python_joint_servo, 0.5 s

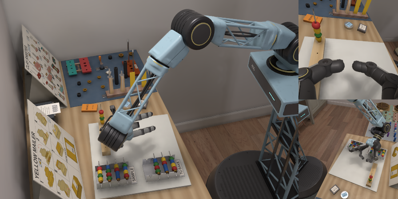R joints -14 65 9 74 -51 85 -133, 767 50 110, -18 -79 -58, -98 9 18, 15, tips 0 -20 158, 30 124 157, 0 18 160, -30 125 157. Torso joints 584. Camera 841 1237 1228, -12 -76 -63, -99 16 0
arm.servo_j([-0.245, 1.143, 0.161, 1.300, -0.893, 1.476, -2.323])
arm.gripper.move(0.015)
arm.move_thumb(0.000, -0.020, 0.158)
arm.move_index(0.030, 0.124, 0.157)
arm.move_middle(0.000, 0.018, 0.160)
arm.move_ring(-0.030, 0.125, 0.157)
torso.move(0.584)

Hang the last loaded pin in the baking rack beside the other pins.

arm.servo_j([-0.349, 1.278, -0.029, 1.176, -1.095, 1.598, -2.270])
